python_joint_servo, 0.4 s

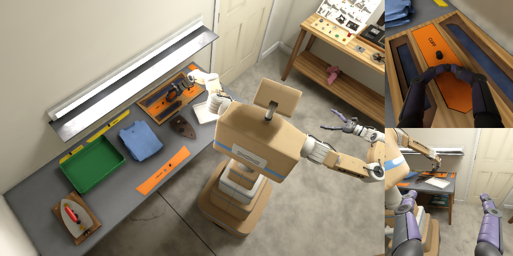R joints 36 72 -28 94 -58 59 132, 368 -283 332, 9 98 -17, 99 -10 -4, 126, tips 0 -74 146, 0 74 147. L joints 63 24 116 47 38 34 56, 170 742 33, -56 51 -65, 68 73 -1, 8, tips 0 10 146, 0 -15 146. Torso joints 540. Base. Camera -789 -78 1684, 44 27 -86, 53 -85 0
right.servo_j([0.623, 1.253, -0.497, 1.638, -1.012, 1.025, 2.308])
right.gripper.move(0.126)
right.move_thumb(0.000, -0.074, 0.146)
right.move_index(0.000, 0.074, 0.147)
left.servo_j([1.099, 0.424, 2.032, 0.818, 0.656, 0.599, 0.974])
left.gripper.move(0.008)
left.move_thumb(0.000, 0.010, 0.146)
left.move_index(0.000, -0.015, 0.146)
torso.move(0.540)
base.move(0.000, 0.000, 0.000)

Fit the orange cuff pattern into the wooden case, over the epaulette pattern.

left.servo_j([1.102, 0.418, 2.026, 0.834, 0.659, 0.590, 0.971])
left.gripper.move(0.033)
left.move_thumb(0.000, 0.027, 0.146)
left.move_index(0.000, -0.029, 0.146)
